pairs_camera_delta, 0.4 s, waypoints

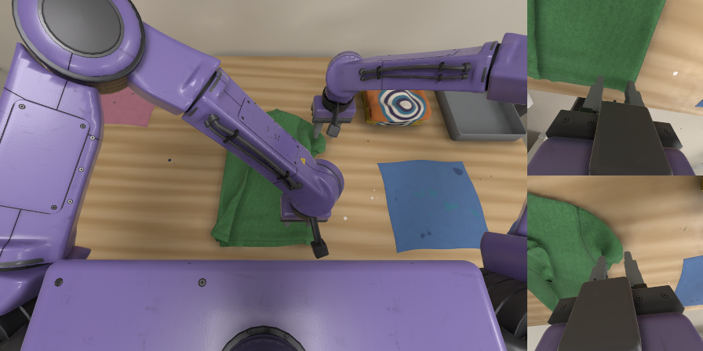R 168 -121 698, 0 41 91, 100 1 -1, 33. L 81 106 595, -1 42 91, 100 1 1, 40. Base. Head 0 66. Camera 654, 0 -41 -91

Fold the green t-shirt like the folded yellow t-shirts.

R: position x=+0 y=+1 z=+1 | L: position x=+24 y=+11 z=+10 rotation rx=+1.0 ry=+0.4 rz=-0.2 | head pan=+0.0 tilt=-0.1
